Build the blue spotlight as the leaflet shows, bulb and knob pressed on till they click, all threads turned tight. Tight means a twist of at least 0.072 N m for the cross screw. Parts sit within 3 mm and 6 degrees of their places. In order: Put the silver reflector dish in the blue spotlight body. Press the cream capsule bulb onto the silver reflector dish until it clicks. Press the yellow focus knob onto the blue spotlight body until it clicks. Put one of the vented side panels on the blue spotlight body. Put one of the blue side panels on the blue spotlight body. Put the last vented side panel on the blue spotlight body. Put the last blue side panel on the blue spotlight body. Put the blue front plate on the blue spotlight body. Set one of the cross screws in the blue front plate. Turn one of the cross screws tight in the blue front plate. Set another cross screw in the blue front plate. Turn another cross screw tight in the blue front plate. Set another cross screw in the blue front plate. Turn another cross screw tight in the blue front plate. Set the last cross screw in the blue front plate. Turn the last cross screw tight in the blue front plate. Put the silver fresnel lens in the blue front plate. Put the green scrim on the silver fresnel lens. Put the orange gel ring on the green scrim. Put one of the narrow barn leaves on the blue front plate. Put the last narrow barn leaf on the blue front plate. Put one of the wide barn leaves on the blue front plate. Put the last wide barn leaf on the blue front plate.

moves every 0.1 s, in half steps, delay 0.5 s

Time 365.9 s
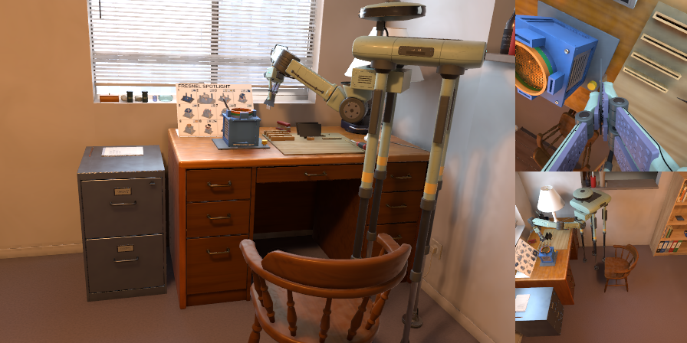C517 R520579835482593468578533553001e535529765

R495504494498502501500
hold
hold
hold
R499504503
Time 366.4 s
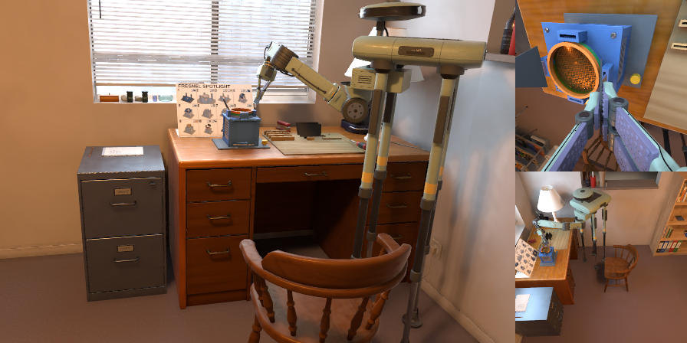C517 R505576817471591470589537526001e531525745

R499508503
R499510503
R500510500
R500510500
R500510500
R500512500
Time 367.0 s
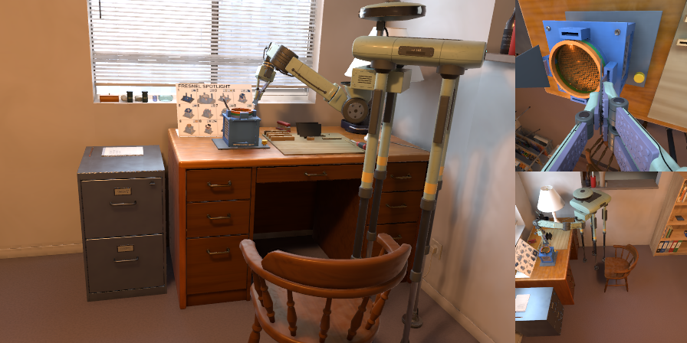C517 R504577816470591470589538525001e531525745

R500512500
R500510500
R500510500
R500510500
R500508500
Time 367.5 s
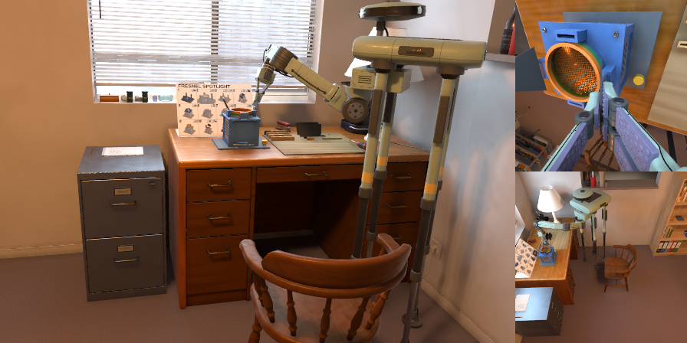C517 R504580817470591470589538525001e530526745

R500504500
R500504500
hold
hold
R500500500
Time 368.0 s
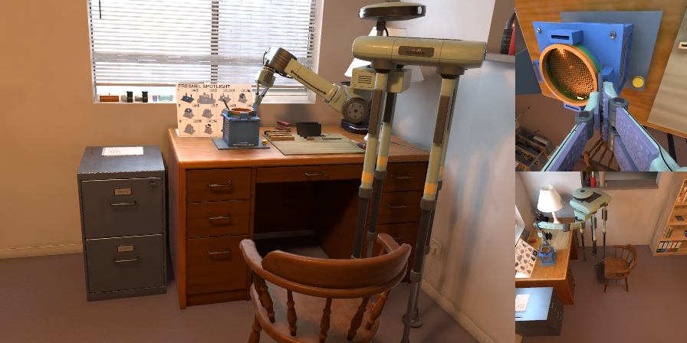C517 R504583816470591470589538525001e530528745

hold
hold
hold
R500500500500500500516
hold
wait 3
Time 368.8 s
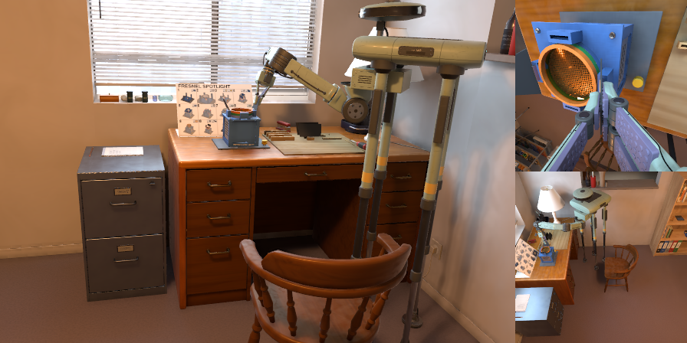C517 R504583817470591470589538525001e530528745

hold
hold
hold
R502490504
R506480508
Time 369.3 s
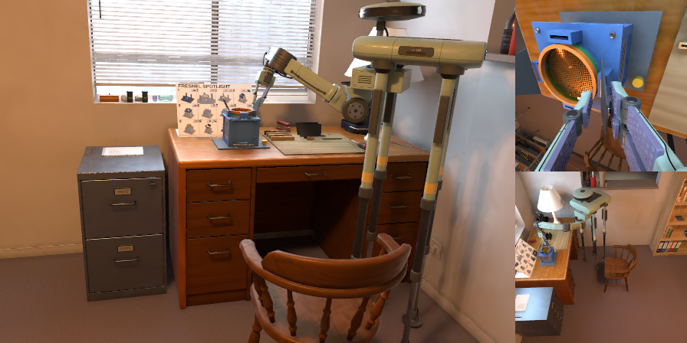C517 R504583817470591470589538525022e530528745

R510474511
R511474508
R509472509
R509472509
R509474509
R512476510500498500496
R528486520502492499500
